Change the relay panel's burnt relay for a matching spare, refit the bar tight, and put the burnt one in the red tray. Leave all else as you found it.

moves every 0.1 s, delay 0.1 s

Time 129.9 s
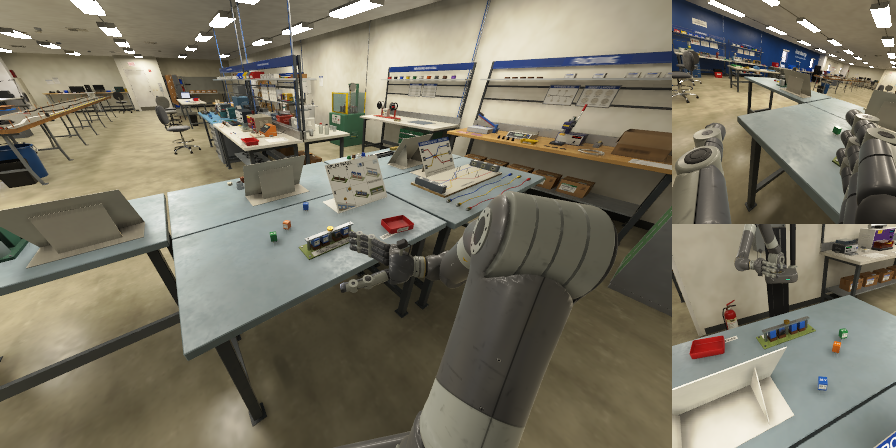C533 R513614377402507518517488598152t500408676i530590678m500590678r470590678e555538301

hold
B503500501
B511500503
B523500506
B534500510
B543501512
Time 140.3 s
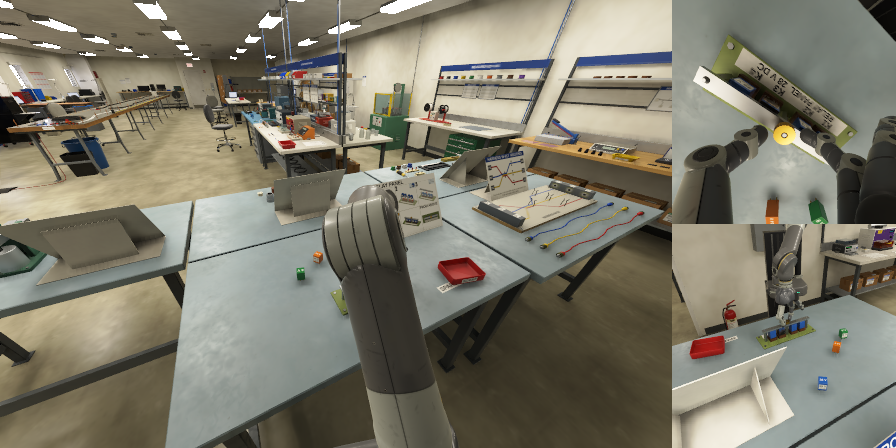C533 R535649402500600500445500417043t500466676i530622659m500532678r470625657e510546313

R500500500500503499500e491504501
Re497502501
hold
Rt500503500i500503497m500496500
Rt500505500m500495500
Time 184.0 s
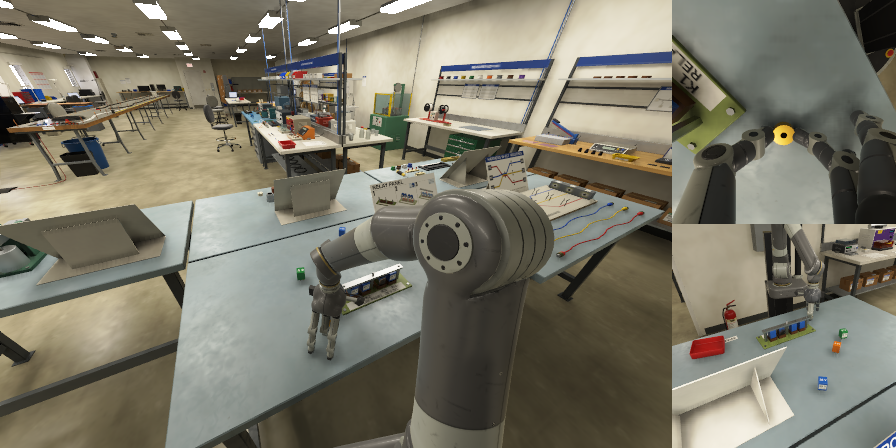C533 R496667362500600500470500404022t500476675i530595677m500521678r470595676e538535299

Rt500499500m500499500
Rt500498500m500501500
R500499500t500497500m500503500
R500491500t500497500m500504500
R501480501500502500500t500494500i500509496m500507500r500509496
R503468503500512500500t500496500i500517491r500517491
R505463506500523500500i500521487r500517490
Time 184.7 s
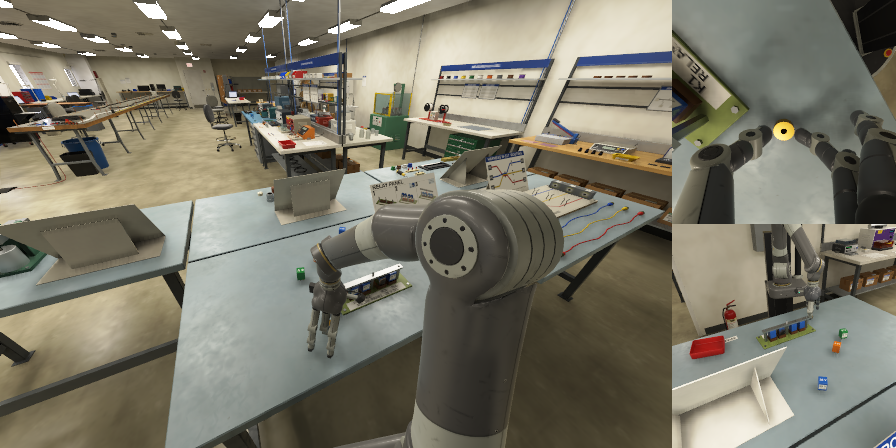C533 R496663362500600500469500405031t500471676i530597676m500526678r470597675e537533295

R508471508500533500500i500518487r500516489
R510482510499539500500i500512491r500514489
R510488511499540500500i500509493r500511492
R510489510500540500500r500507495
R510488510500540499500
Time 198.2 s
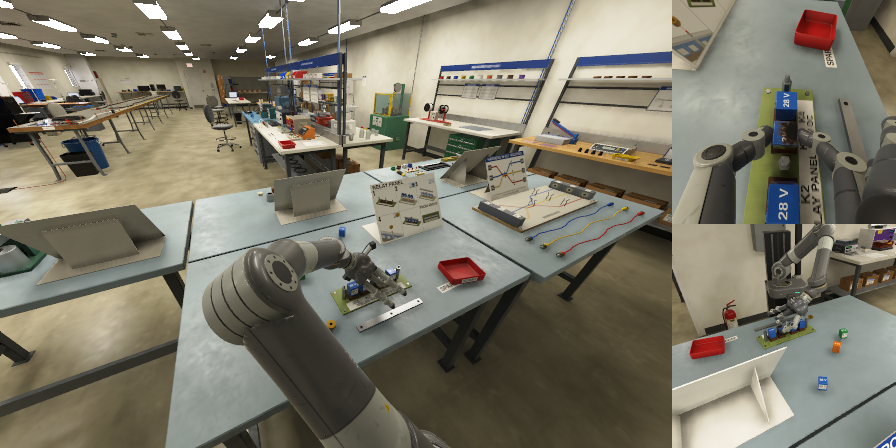C533 R541658406566568531543500410026t500476676i530621660m500525678r470622659e473561302

R500489500t500526489i500492506r500492506
R500483500i500492506r500492506e497498492
R499475500t500525489i500492505r500492505e494500488
R498474500i500492505r500492505e493500488
R500475500500500499500i500492505r500492505e494501490
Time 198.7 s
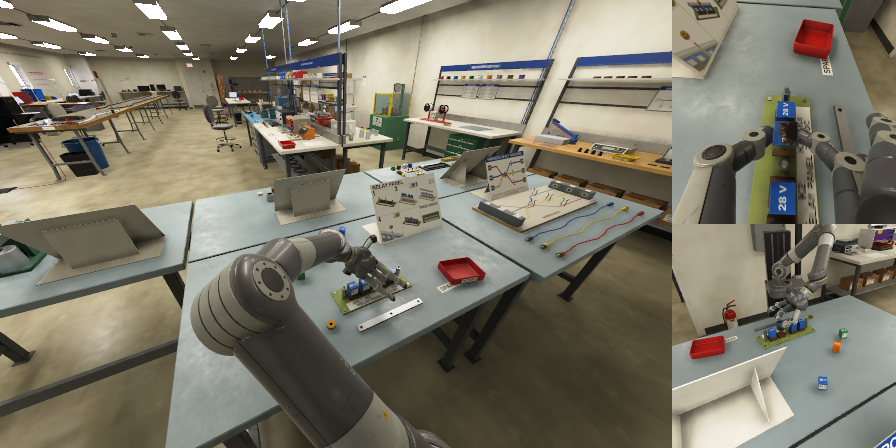C533 R541650406566568531543500410025t500476675i530609669m500525678r470609668e471561299

R501479500i500492505r500492505e494502492
R500489500i500492505r500492505e496502496
R500496500i500493503r500493504e498501499
hold
hold
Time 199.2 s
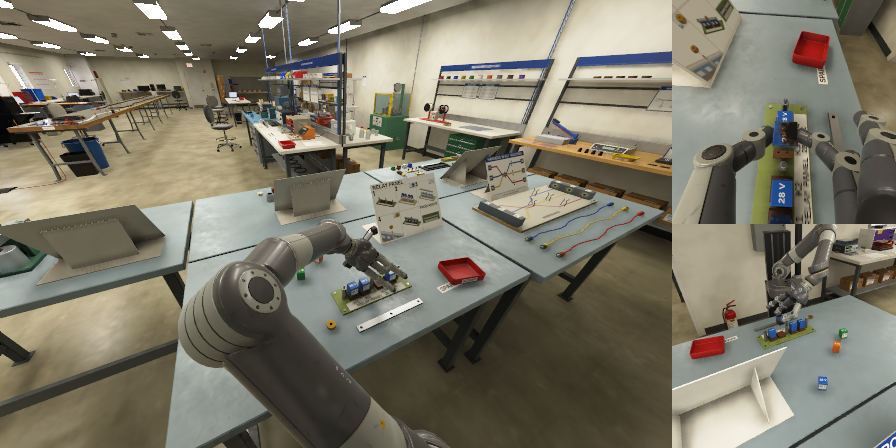C533 R541643406567568531543500410025t500476675i530597675m500525678r470598675e469561295

R508495501500499500500i500498501
R519489503500497500500
R534485506500494500500
R546484508500491500500
R555488509500490501500
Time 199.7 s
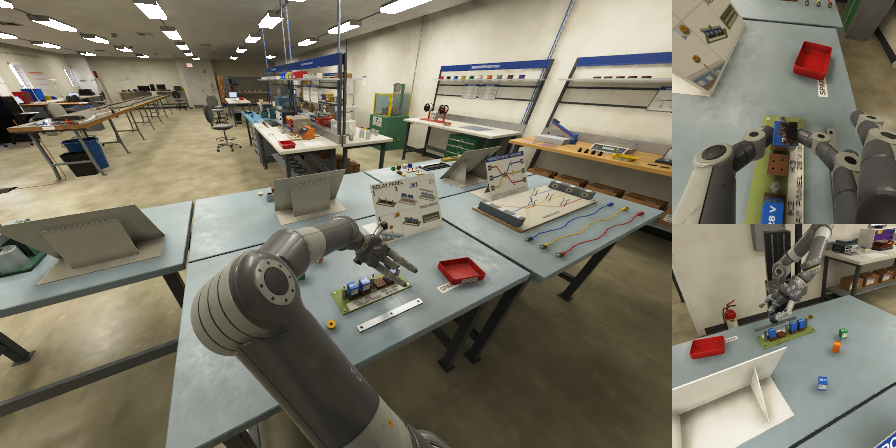C533 R552638408565567536549499413025t500476675i530595676m500525678r470597676e474557296

R558493509501489501500
R559497510501489500500e548477513
R558498510501489500500e550481515
R553499509500490500500e544487513
R546500507500491500500e540490511
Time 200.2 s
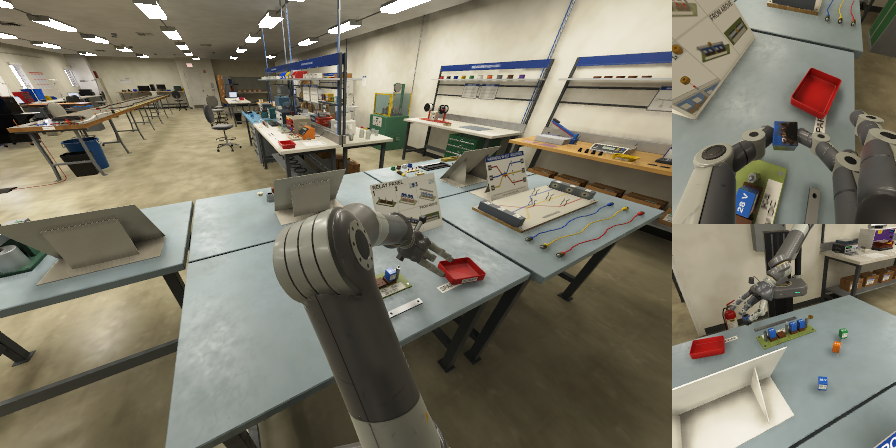C533 R583635413556568548565500424025t500476675i530595676m500525678r470597676e497545303

R540500507501492500500e539491509
R535499506501493500500e537492506
R531499505501494500500e536493503
R529499505500494500500e536494502
R528499505500494501500e536495501
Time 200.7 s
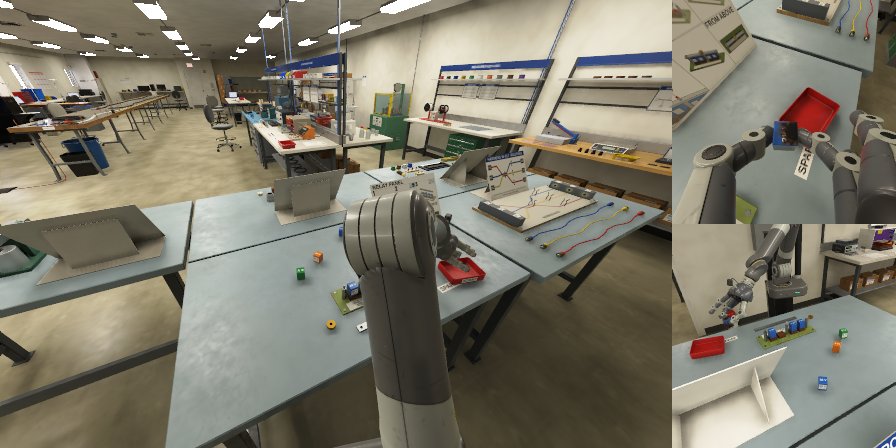C533 R603635417550567555574499433025t500476675i530595676m500525678r470597676e518541308

R527500505501495501500
R525501504501495500500
R524501505500495500500
R525500505500495500500e533500499
R524504504500495500500e533502499
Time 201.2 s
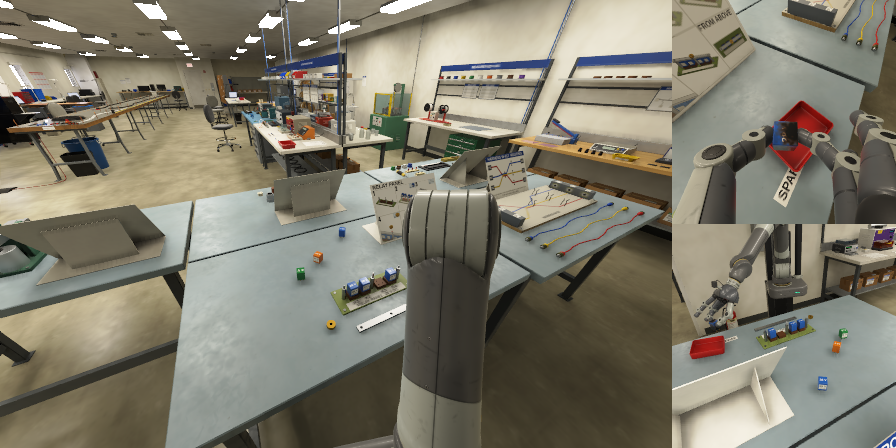C533 R618636420544568559580499440025t500476675i530595676m500525678r470597676e536540309

R522513504500495501500e535505501
R521519504501495501500e536507502
R520521504501496500500e537508502
R515521502501497500500
R509520501
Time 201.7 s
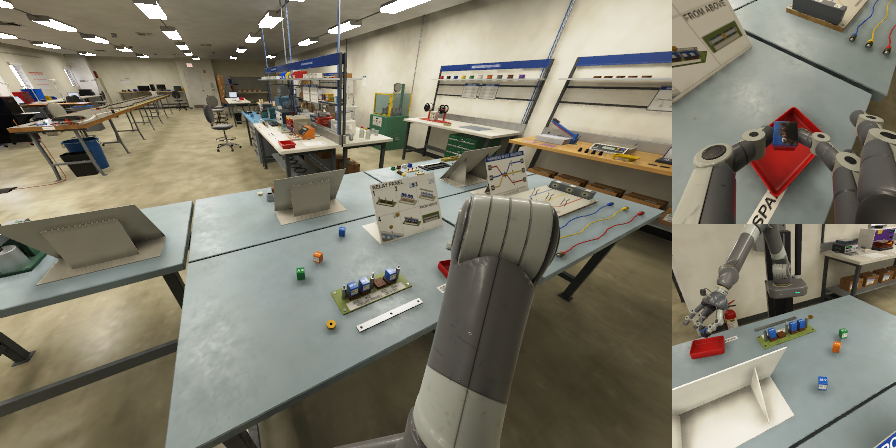C533 R630644422540568562585499447025t500476675i530595676m500525678r470597676e554543311

R504513500
hold
R499500500
hold
hold
hold
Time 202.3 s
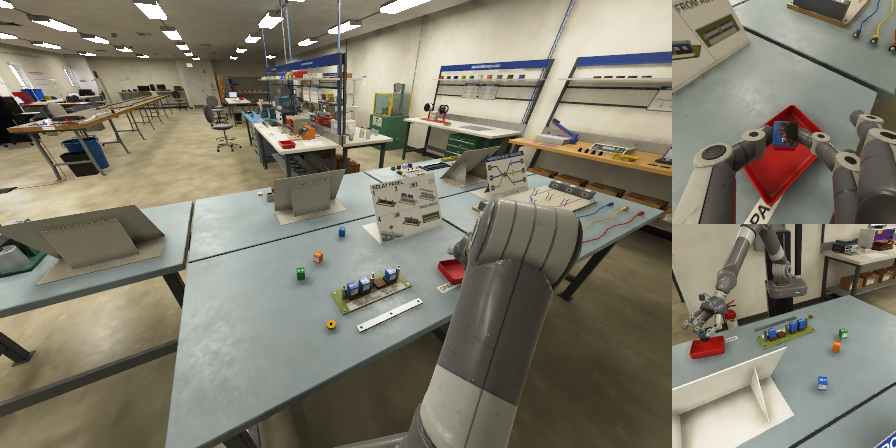C533 R631649422539567563585500448025t500476675i530595676m500525678r470597676e562545311

R500509501
R501518502
R501523502
R500523501
R500518500
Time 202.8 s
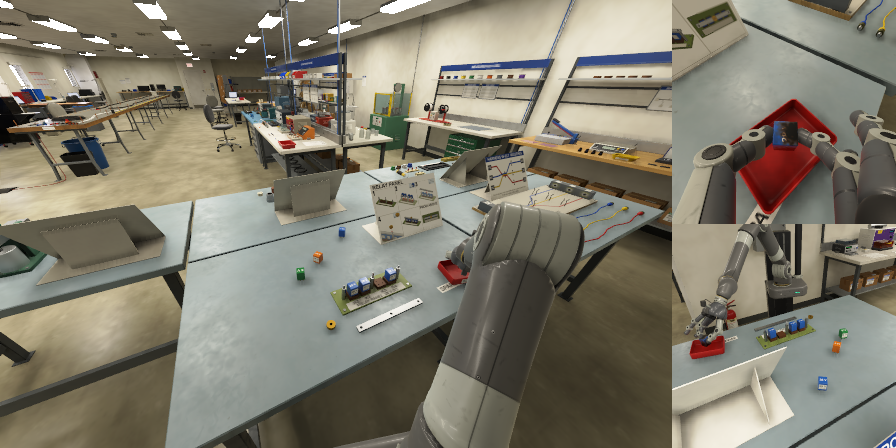C533 R631657423539568563585500448025t500476675i530595676m500525678r470597676e565547313

R500511500
R500504499
hold
hold
hold
Rt500513495m500479492
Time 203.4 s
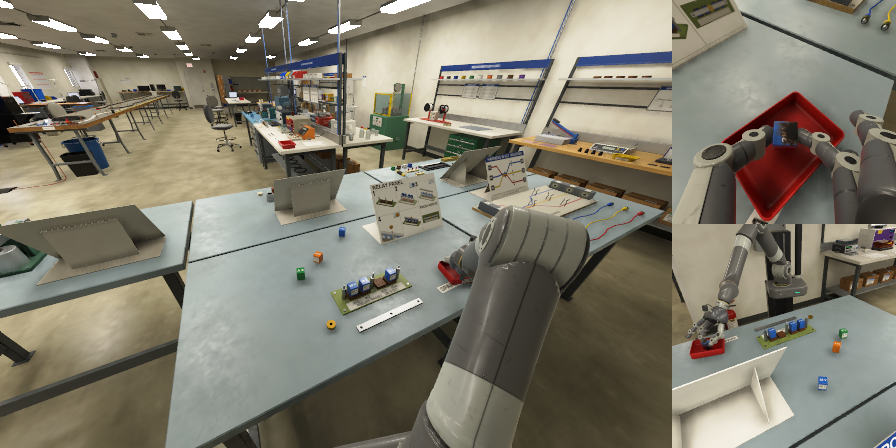C533 R632661423539567563585500448025t500476675i530595676m500525678r470597676e569550314

R500500500500499500500t500499500m500499500
Rt500498500m500501500
R500498500t500498500m500502500
R499491501t500497500m500503500
R498480501t500491500i500509496m500507500r500508496
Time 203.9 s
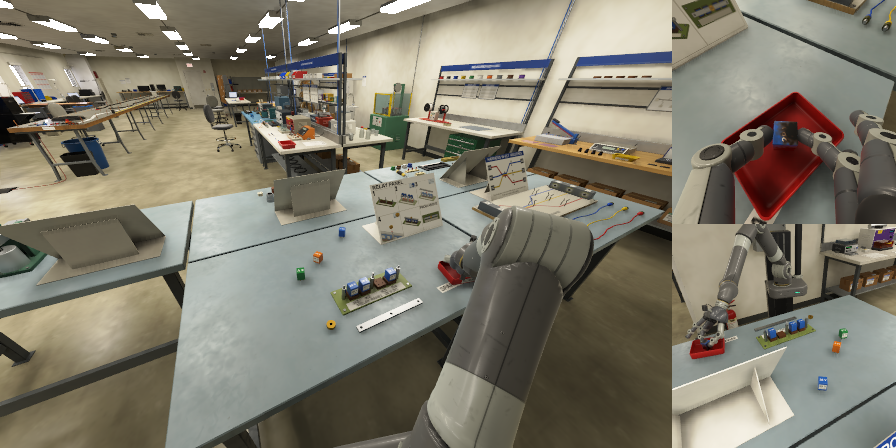C533 R632660423538568563586500448031t500473675i530595676m500528678r470597676e570550313

R491467504t500487500i500517491m500510500r500516491
R482459510500499500500t500490500i500520488m500507500r500520487
R471460516500498499500i500519487r500516488
R464466519500497499500i500513490r500512490
R457474523500497499500i500509493r500508493
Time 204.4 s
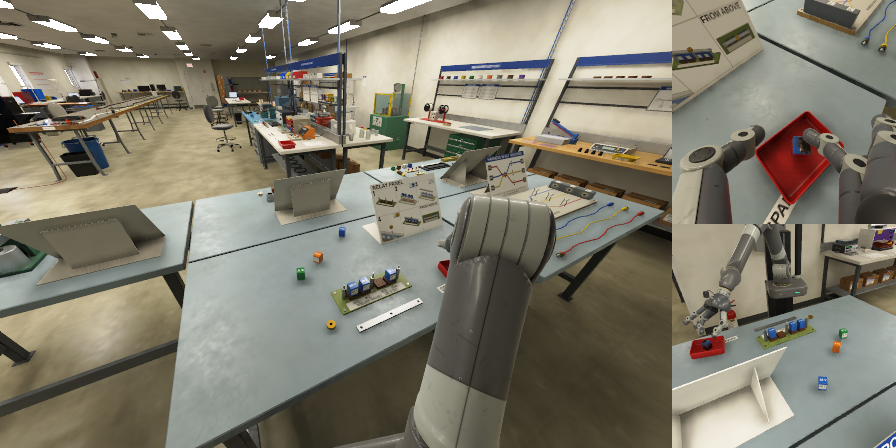C533 R622642428537567565587500450051t500462676i530618663m500536678r470618663e555544312

R452483526500496500500r500505496
R449492528501496500500i500505496
R450497528501496499500r500501499e472505510
R448499528501496499500i500502498
R449500527501496499500
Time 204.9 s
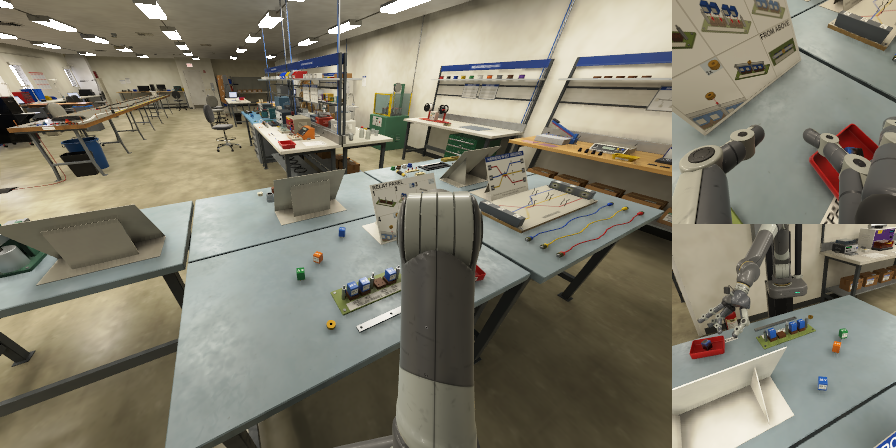C533 R595635443532566568590500457052t500461676i530624657m500537678r470624657e536544316

R448501528501496499500
R449501528501496500500
R449500528501495500500
R449500527501495499500
R449500527501496499500
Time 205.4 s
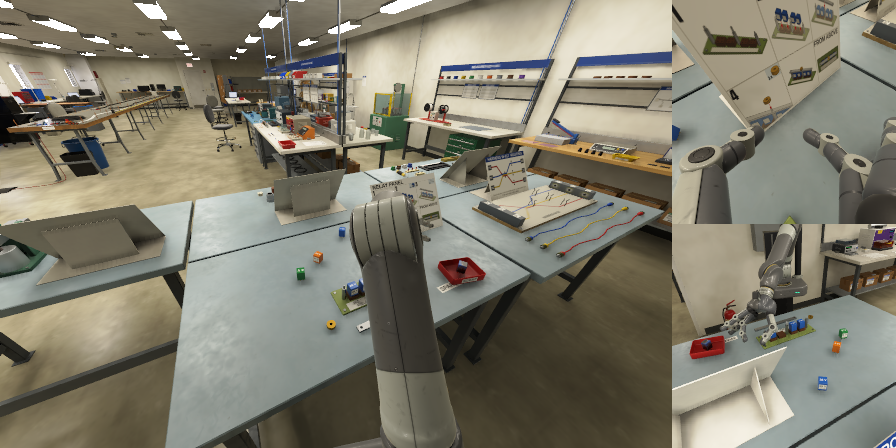C533 R567635458527565571594500465052t500461676i530625657m500537678r470624657e520550323

R448500528501496500500
R449500528502495500500
R450500527502495500500
R449500527501496499500
R448501527501496500500
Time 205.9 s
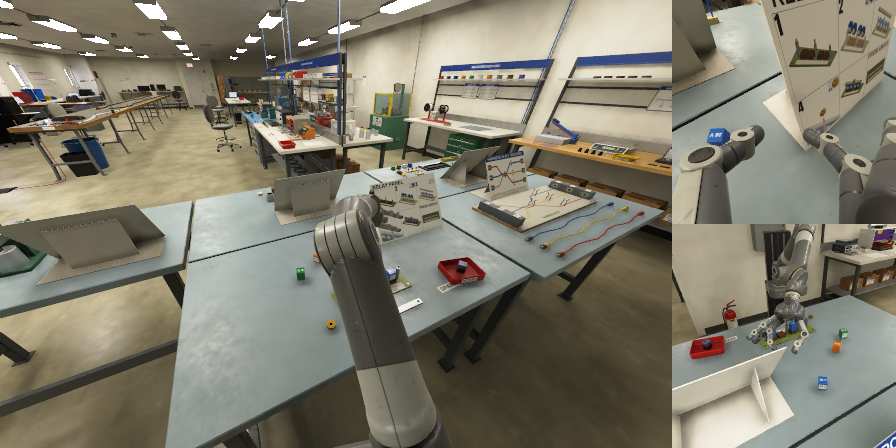C533 R538635473521563574596500472052t500461676i530625657m500537678r470624657e506560329

R449503527502495500500
R452507527502495500500
R458520523501496500500
R466532518501497500500
R479531512
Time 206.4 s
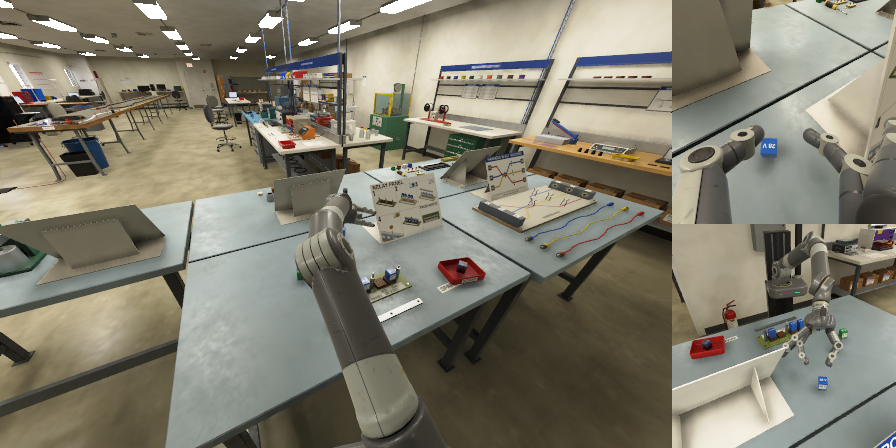C533 R513642487516563576598500480052t500461676i530625657m500537678r470624657e495576337

R490523506501499500500
R497512502
hold
R500500500
hold
R500501500t500503500m500496500
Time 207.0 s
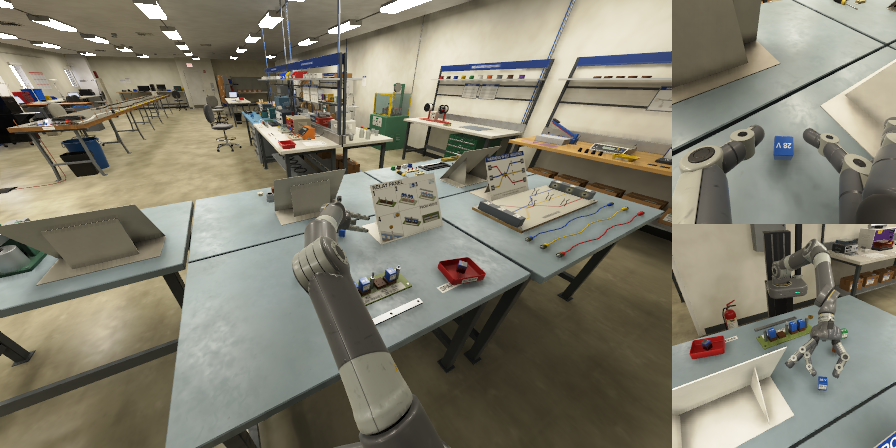C533 R508650490515562577598500481052t500461676i530625657m500537678r470624657e492584341

R500506499i500499500m500495499
R500514498t500511498i500495504m500483496r500495504
R500521498t500501500i500501500m500497499r500501500
R500523499t500500501m500503501
R500519500t500498501m500507502
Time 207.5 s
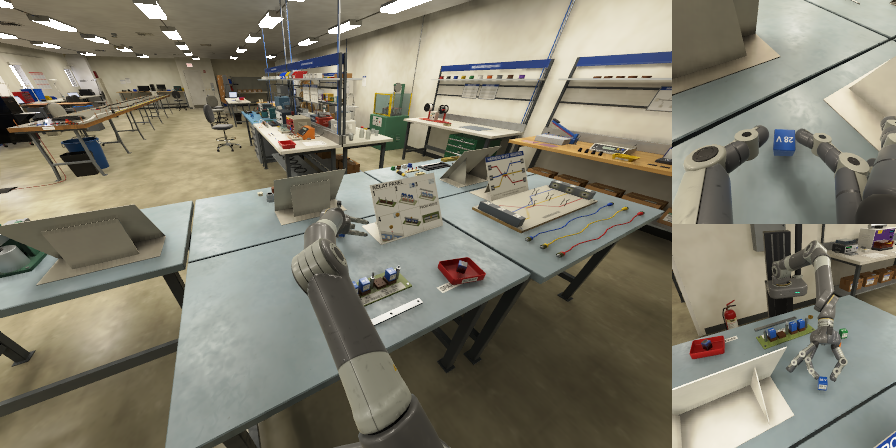C533 R508657489515562577598500481036t500467675i530623658m500527676r470623658e492585341

R500514500
R500507500
hold
hold
R500500499500499500500t500503500m500497500
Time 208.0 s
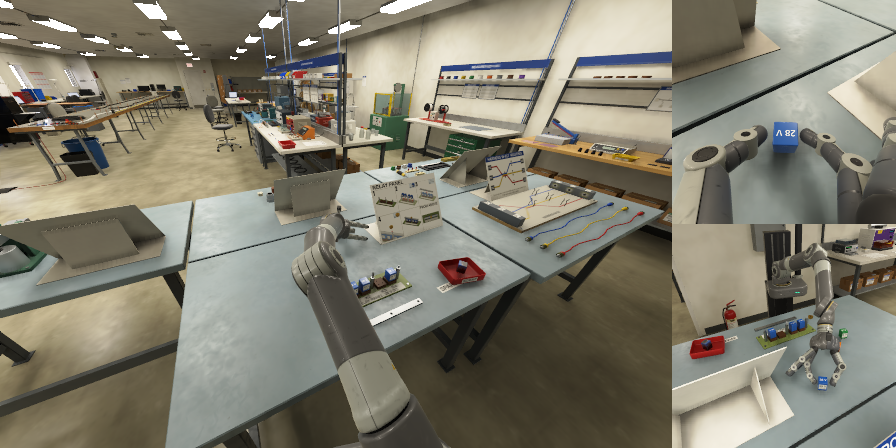C533 R508662489515562577598500481043t500465676i530624657m500532678r470625657e491588342

Rt500505500m500495500
hold
Rt500505500m500495500
Rt500505500m500495500
Rt500505500m500495500
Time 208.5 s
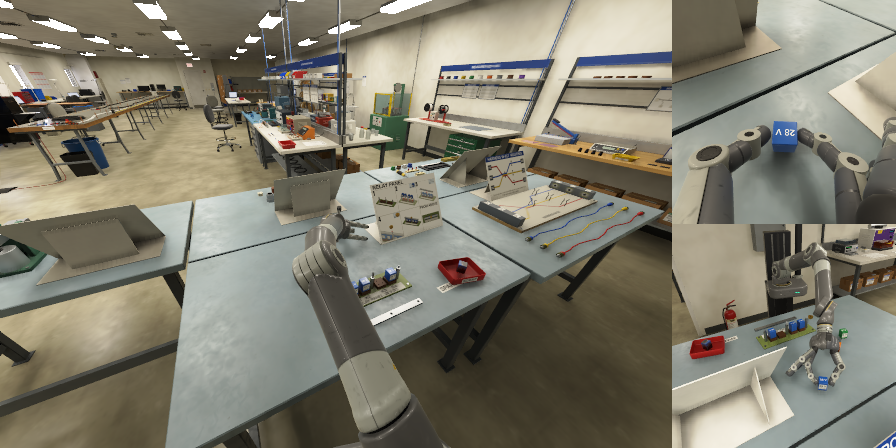C533 R508662489515562577598500482033t500471676i530624657m500527678r470625657e492588342

Rt500505500m500499500
Rt500504499i500499501m500493498r500498501
Rt500512496i500494505m500479492r500494505
R501498500t500520492i500493506m500466485r500493506
R501489500t500522490i500492506m500465483r500492506
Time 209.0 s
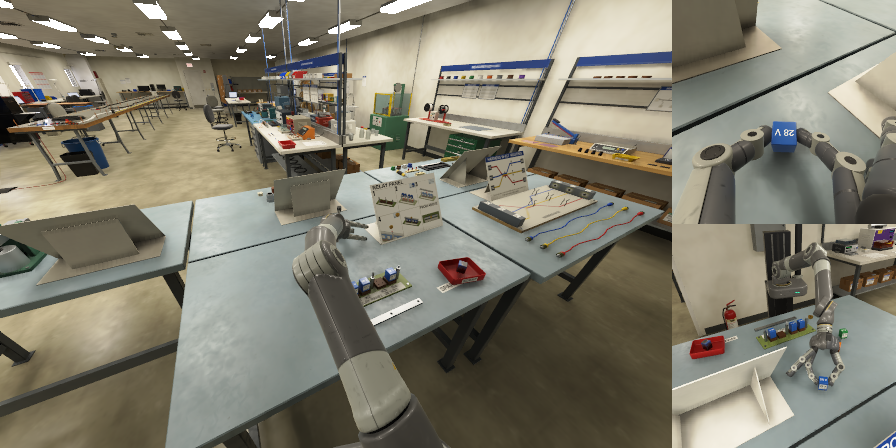C533 R508662489514562577598500482026t500474676i530621660m500524678r470621659e492588342

R500478500t500523490i500492506m500464483r500492506
R500473500i500492506r500492506
R500476500t500522491i500492505r500492505
R500485500i500492505r500492505
Ri500492505r500492505
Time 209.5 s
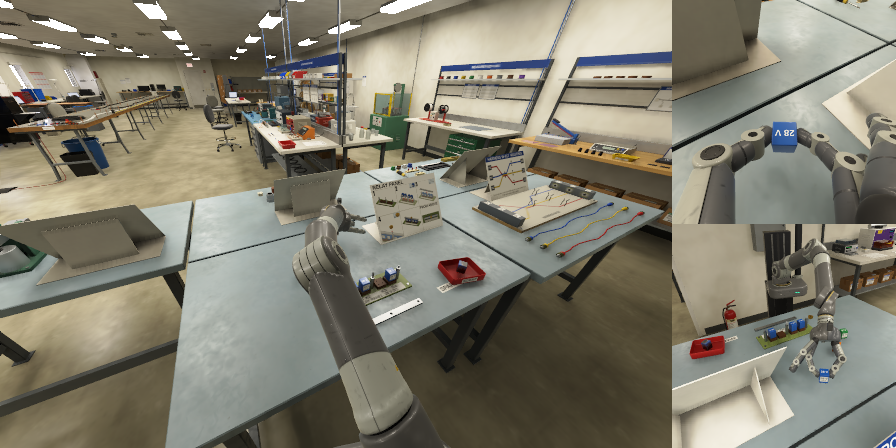C533 R508651489514562577598500482025t500475675i530609669m500524678r470609668e492583340

Ri500492505r500492505
Ri500492505r500492504
R500498499i500493503r500492504
R501494493500502500500
R503489483500503500500
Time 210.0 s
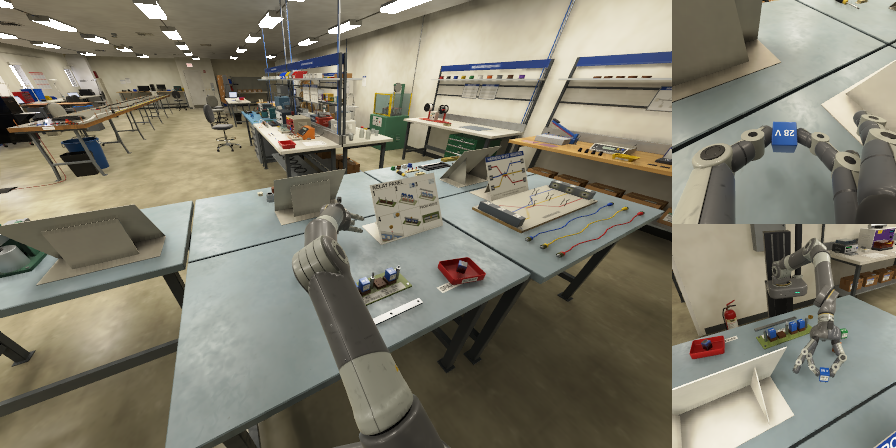C533 R508650489515562577598500481025t500475675i530597675m500524678r470598675e493583340

R505487468500505500500i500498501r500498501
R507489455499507501500
R508493448499509501500
R510498444499510500500
R509505444499509500500
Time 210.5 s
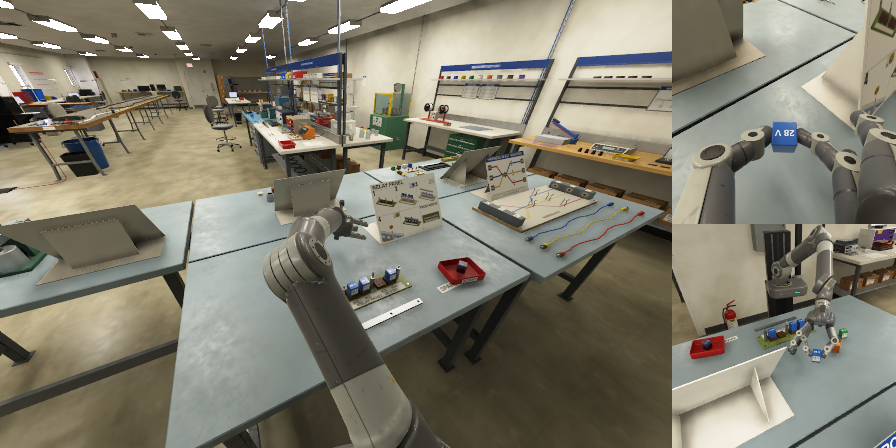C533 R511645467523562575595501470025t500475675i530595676m500524678r470595676e484570325

R508513448499509500500
R507527464499507500500
R504539481499504500500
R503536493
R501523497
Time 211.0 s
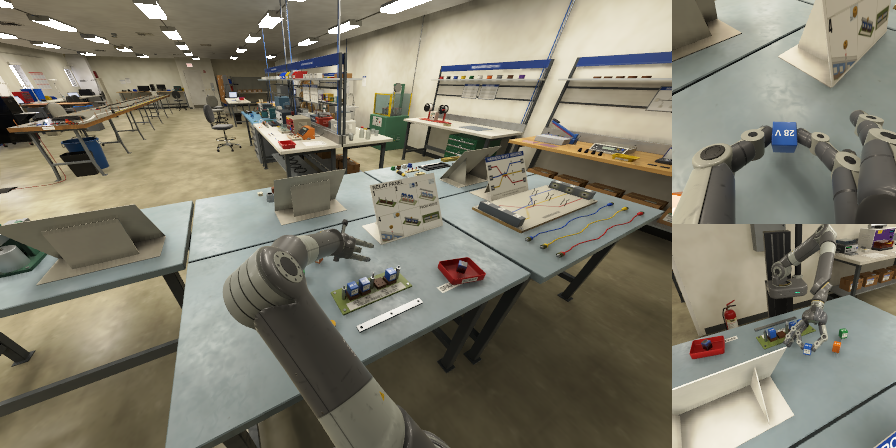C533 R515658447530563572592502460025t500475675i530595676m500524678r470595676e473568312

R500510498
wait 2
Rt500517494m500472489
Rt500506498m500490497
Rt500499500m500501500
R500499501t500498500m500502500
R500492501t500497500m500503500
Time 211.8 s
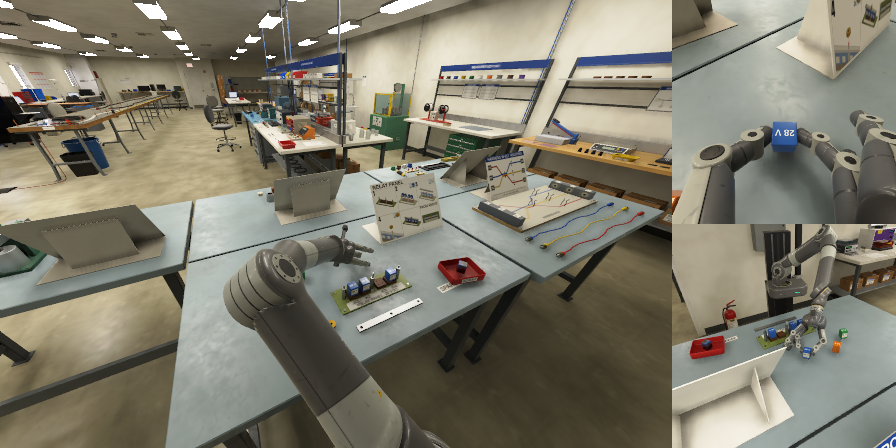C533 R515662447530563571591502460028t500474675i530595676m500525678r470595676e472571314

R500483500500499500500t500496500m500503500
R500472499500494500500t500488500i500515492m500510500r500514492
R502468499500490500500t500490500i500520489m500509500r500519489
R504478500499489500500i500520488r500520488
R503493500499489500500i500515489r500517488
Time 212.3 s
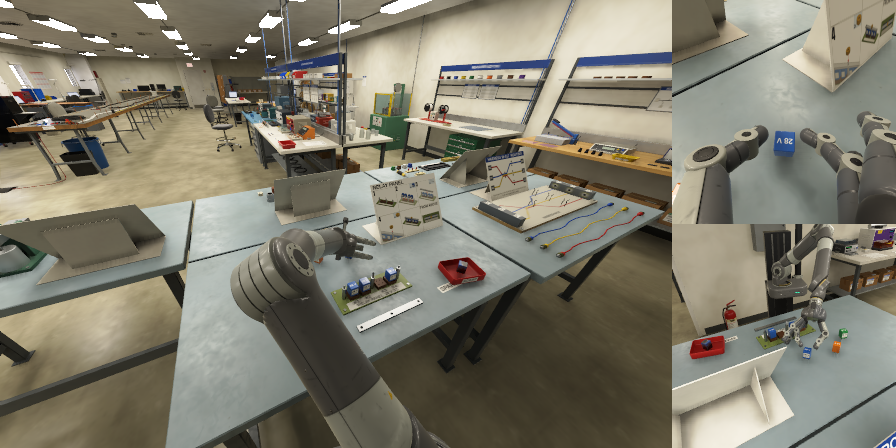C533 R515651447525563574594501467046t500465675i530606671m500534678r470606670e479561311

R501500501500489500500i500511491r500511491
R501500500500490501500r500507494
R501499499500490501500i500504496r500504497
R501499500500489501500i500502498
R501500500500489501500
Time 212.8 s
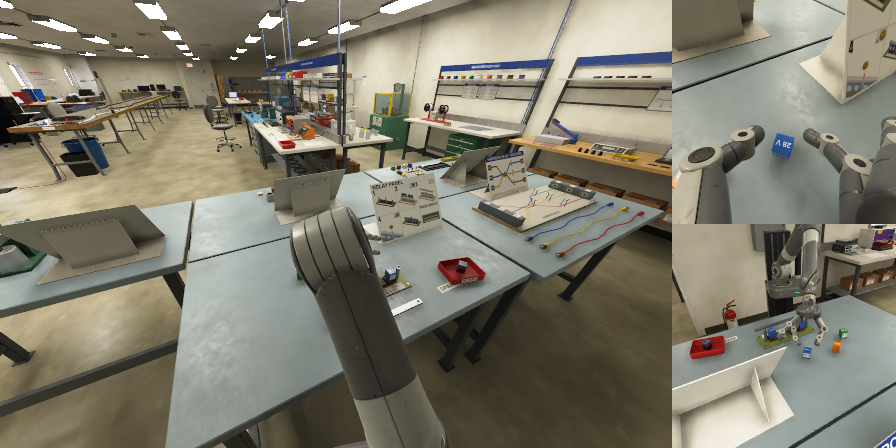C533 R515650447510563577599501486051t500462675i530623658m500537678r470624657e501549314

R502499500500490501500i500501499
R501499499500490500500
R501500500500490500500
R501501500499491501500
R501501500499491501500
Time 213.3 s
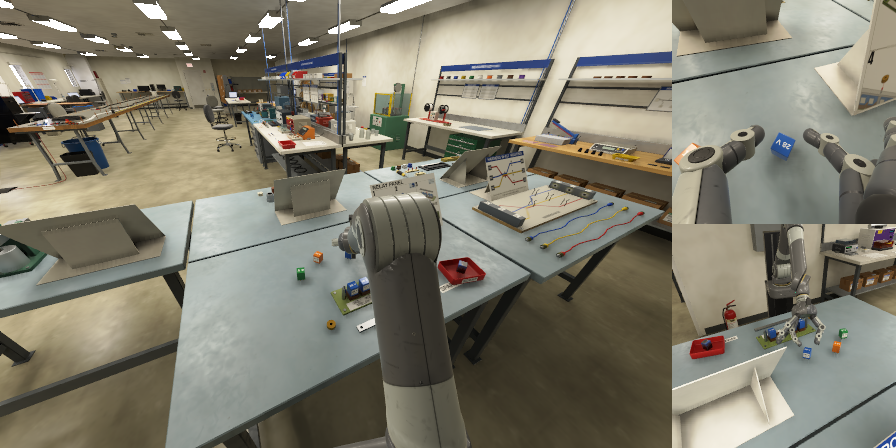C533 R516649447496563578600500505052t500462675i530624657m500537678r470625657e523544316

R501501500500490501500
R501501500500490501500
R502501500500491501500
R501501500500490501500
R501501500499489500500
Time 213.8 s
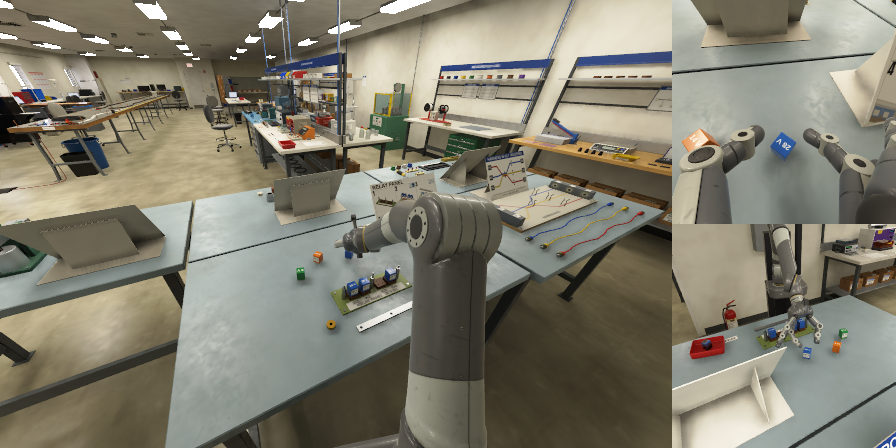C533 R516650447483563576598500522052t500462675i530624657m500537678r470624657e543545318

R503501501499489500500
R501500501500488501500
R501501500500488501500
R503501501500488501500
R501501501500488501500
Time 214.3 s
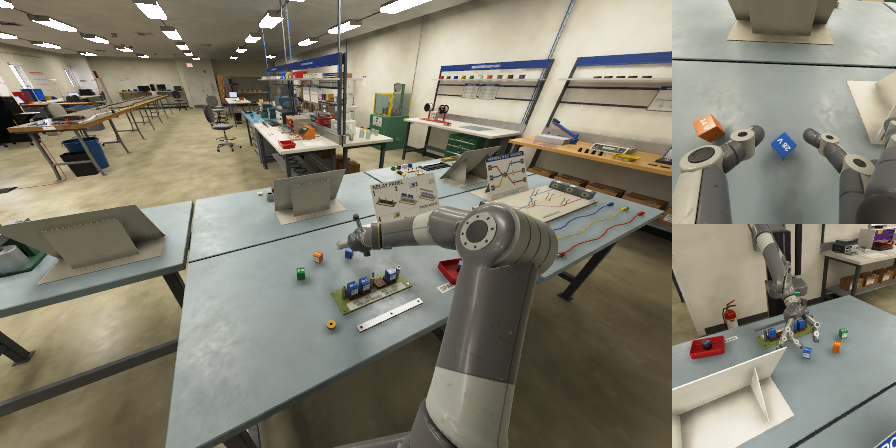C533 R516650447468564570591500542052t500462675i530624657m500537678r470624657e567553320

R502501501500484501500e548536505
R502501501500479501500
R503501502500476501500
R503502503499474501500
R502502503499472501500
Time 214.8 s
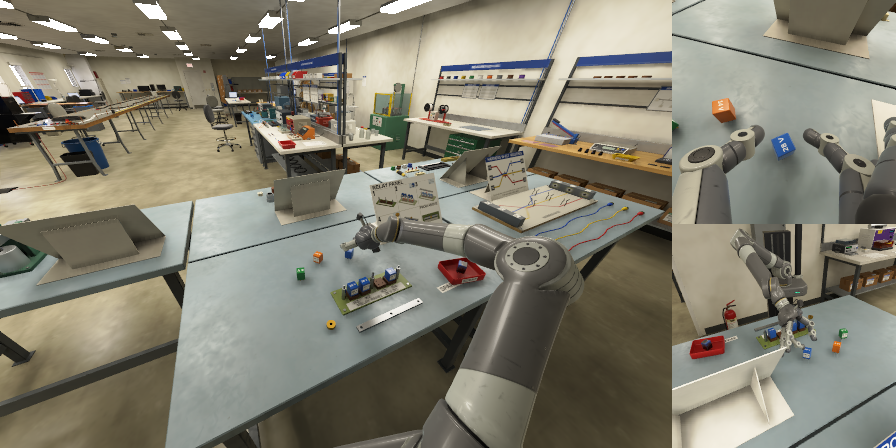C533 R516649447447563556572499569052t500462675i530624657m500537678r470624657e591574323

R502503502500475501500
R501503501500481501500
R499502500499488501500
R498501500499494500500
hold
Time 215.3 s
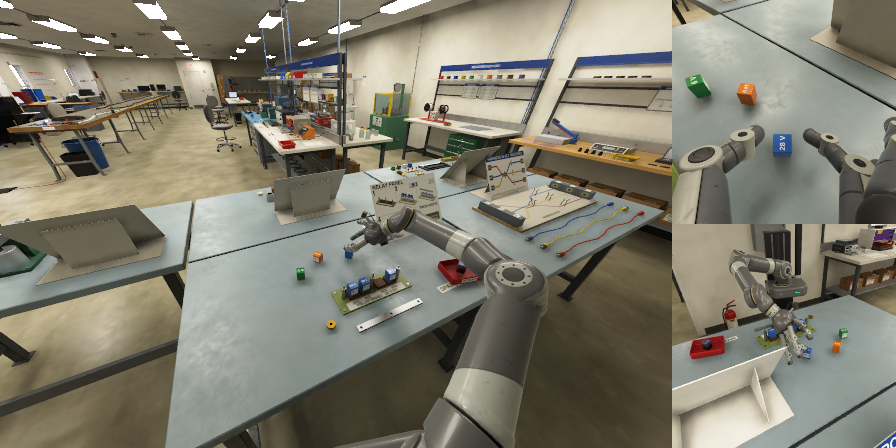C533 R517650448429563531540500592052t500462675i530624657m500537678r470624657e595594332

R499500499500500500500
hold
hold
R499508501m500498499
R499516501t500506499i500498502m500489498r500499501
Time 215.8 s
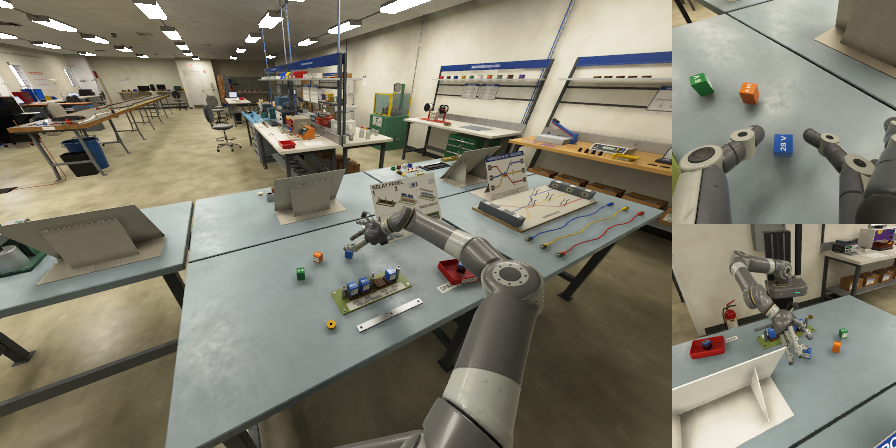C533 R517650448428563530539500592052t500462675i530624657m500537678r470624657e595594333

R500521501500499500500t500503500i500501500m500497500r500500499
R500522500t500506500i500499501m500492499r500499500
R500519500t500514497i500494505m500481494r500497503
R500514500t500500501i500500499m500502501r500503497
R500507500i500502498
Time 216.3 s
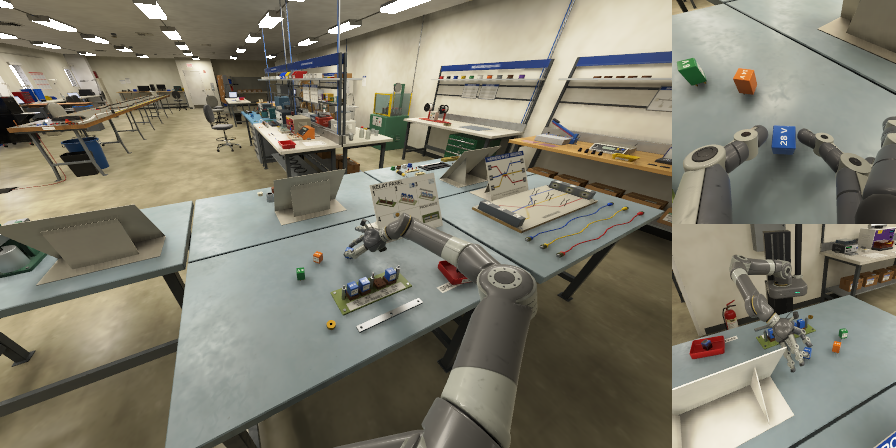C533 R517660448428563529538500593033t500468675i530623659m500525676r470619662e595599335

R500503499t500494501m500512503
Rt500497501m500505501
Rr500501499
Rm500499500
hold
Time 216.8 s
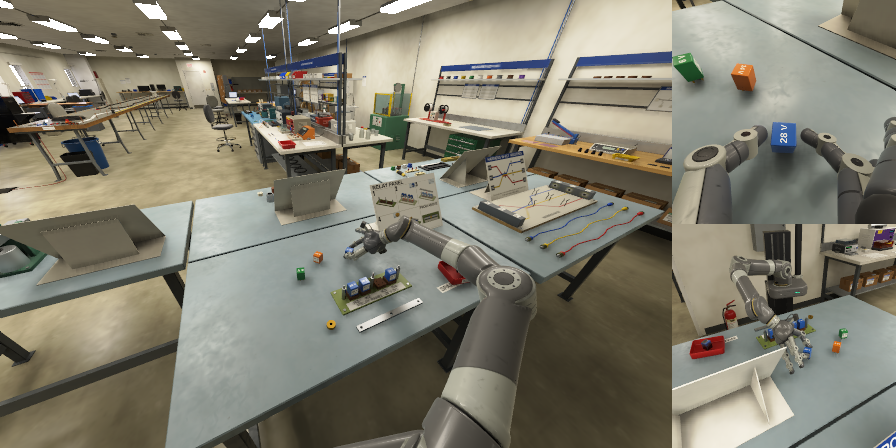C533 R517662448428563529538500593045t500465676i530625657m500533678r470624657e595600335

Rt500506500m500495500
Rm500495500
Rt500506500m500495500
R500500499t500506500m500495500
Rt500506500m500495500
Rt500506500m500495500
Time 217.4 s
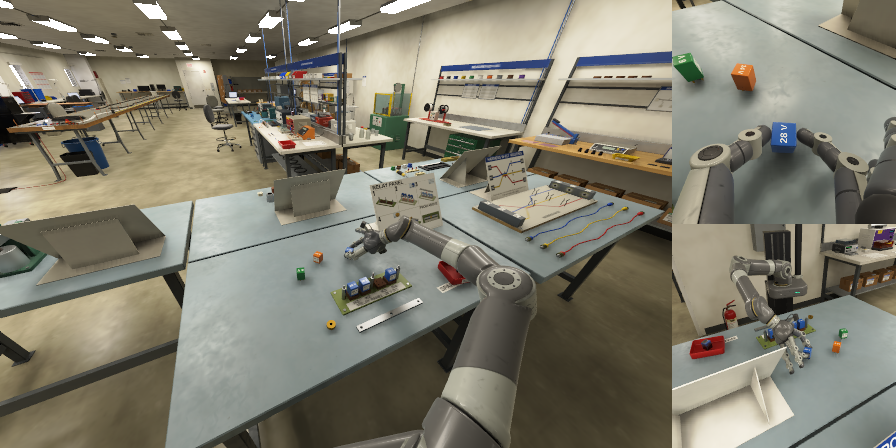C533 R517662448428563529538500593032t500472676i530625657m500527678r470624657e596600335

Rt500504499i500499501m500493498
Rt500512495i500496503m500480492r500495504
Rt500521491i500494505m500467485r500493506
Rt500523490i500492506m500464483r500492506
R499494500t500523490i500492506r500492506
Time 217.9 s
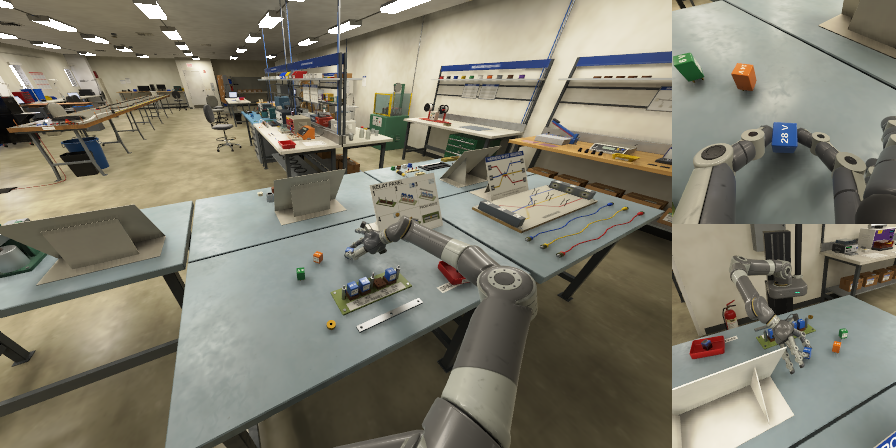C533 R517662448428563529538500593026t500475676i530621659m500524678r470621660e596600335

R499483500i500492506r500492506
R500475500i500492505r500492505
R501473500t500522491i500492505r500492505
R500480500i500492505r500492505
Ri500494504r500492505
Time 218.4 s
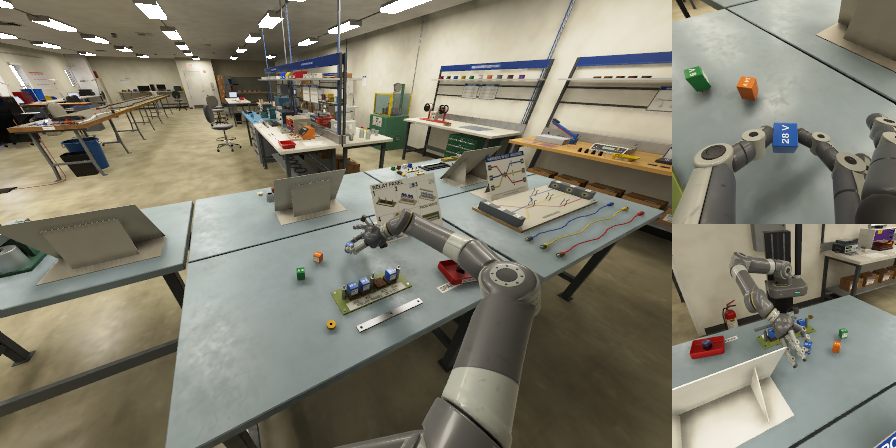C533 R517653448428563529538500593025t500476675i530609668m500524678r470608669e594595334

Ri500494504r500492504
R500500500i500493504r500491504
Ri500493504r500493503
R501495498500502500500i500493504
R502487496500506500500
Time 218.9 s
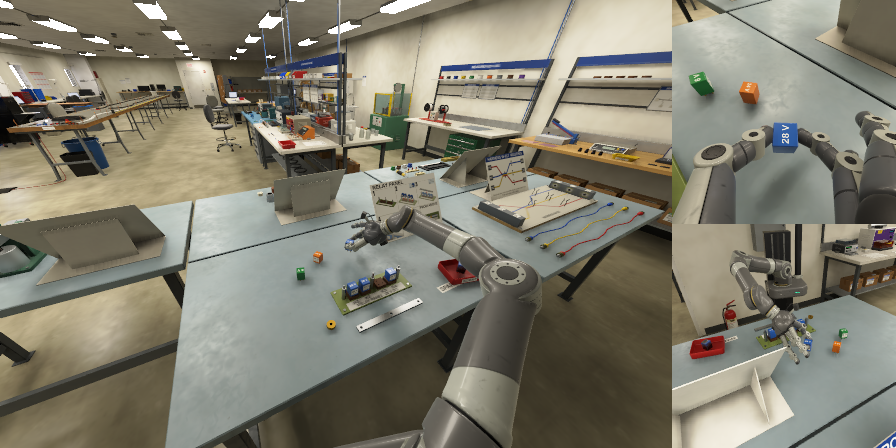C533 R517651448428563529538500593025t500476675i530599674m500524678r470596675e594594334

R505473491500512500500e509472477
R507461485500520500500e508454463
R508462482500524499500e502446457
R507476482500523499500e493449461
R505488485500521500500e482452467
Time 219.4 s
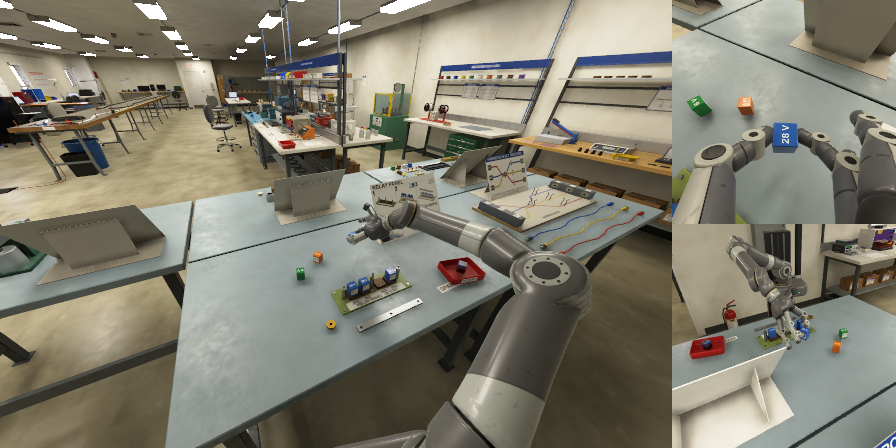C533 R520636443440564548562500578025t500476675i530595677m500524678r470595676e597575319

R506492486500520500500e472451470
R506493486500520500500
R506497486500520500500
R506500487500520500500
R505500487500520499500
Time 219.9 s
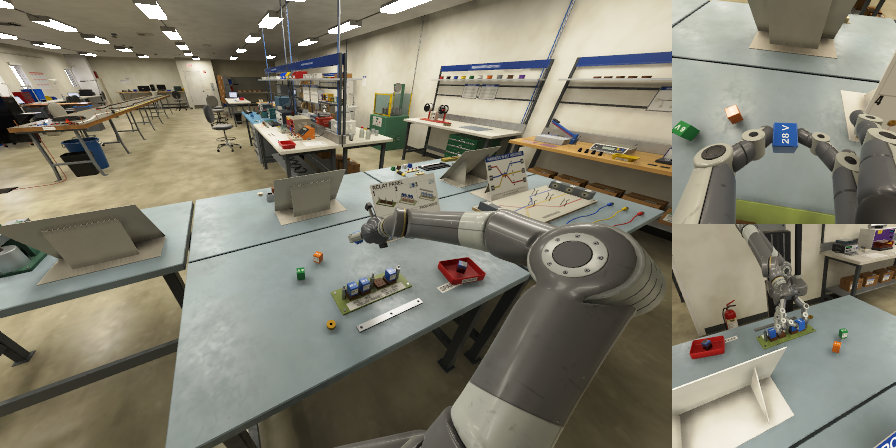C533 R524632435463563568588500548025t500476675i530595677m500524678r470595676e580549303

R504499490500516499500
R502498494500509499500
R503500497499505499500
R502499498499504499500
R500499497500504500500
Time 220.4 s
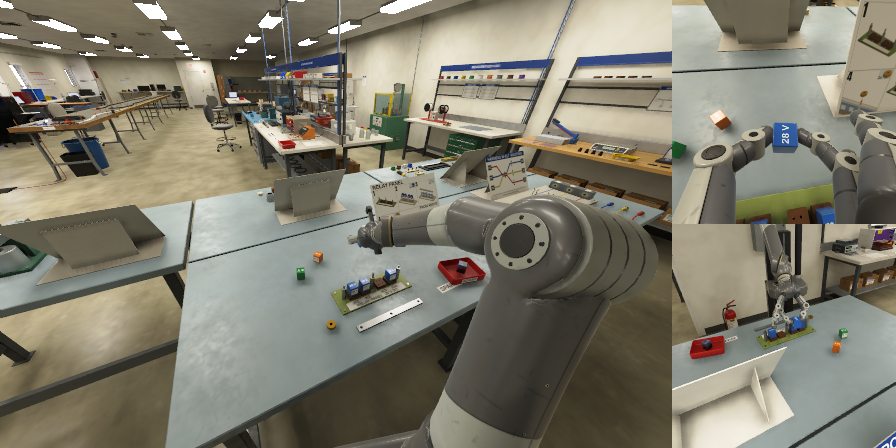C533 R527632431481564575597500525025t500476675i530595677m500524678r470595676e557537296

R501500497500504500500
R502501497500504499500
R500499497500504499500
R500499497500504500500
R502500497500504500500
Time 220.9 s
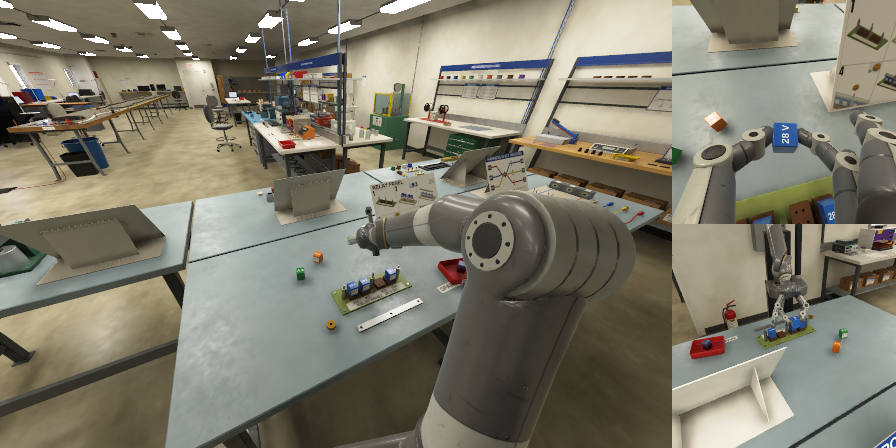C533 R527632429487564576598499518025t500476675i530595677m500524678r470595676e549534294

R502501497499504500500
R501499497500504500500
R501499497500504499500
R502501497500504499500
R501500498500504500500
